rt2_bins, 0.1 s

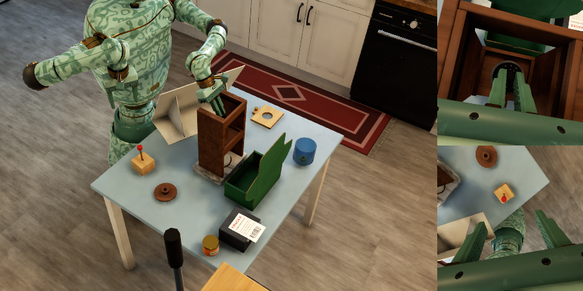R 377 -367 419, -1 0 -100, -48 -88 0, 72. L 603 -101 301, 50 0 -87, 1 -100 1, 13. Base. Camera 1327 -1120 1402, -41 57 -72, 81 59 1

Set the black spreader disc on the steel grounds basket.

0 128 128 128 128 128 128 87 128 128 126 128 128 128 255 128 128 128
